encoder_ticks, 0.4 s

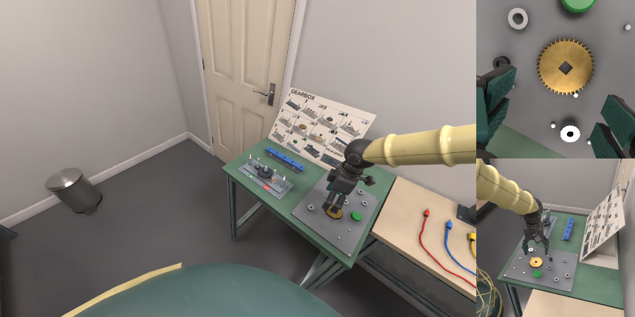R joints 125 15 44 113 -65 -48 -25, 637 18 67, 1 1 -100, -99 -17 -1, 82. Torso joints 655. Camera 114 50 641, 57 46 -69, 63 -78 0
3470,2217,2550,3334,1307,1507,1762,82,655

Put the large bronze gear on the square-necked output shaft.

3449,2232,2520,3340,1274,1528,1737,82,655
